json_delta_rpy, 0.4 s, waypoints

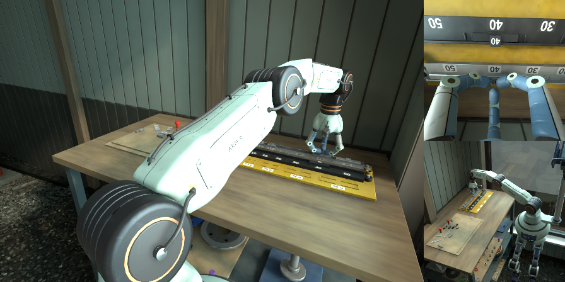R -235 -684 41, -1 -5 -100, 87 -49 1, 13, tips 0 -16 133, 11 6 133, -13 8 133. Base. Camera -247 171 414, 43 -81 -40, -88 -47 0

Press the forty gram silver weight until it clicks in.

{"arm": {"position": {"x": 0.0, "y": 0.0, "z": -5.9}, "grip": 0.00, "thumb": {"thumb_x": 0.0, "thumb_y": 6.9, "thumb_z": 0.0}, "index": {"index_x": -6.4, "index_y": -3.8, "index_z": -0.5}, "middle": {"middle_x": 6.2, "middle_y": -3.7, "middle_z": 0.1}}, "base": {"forward": 0.1, "left": 0.0, "turn_left": 0.0}}
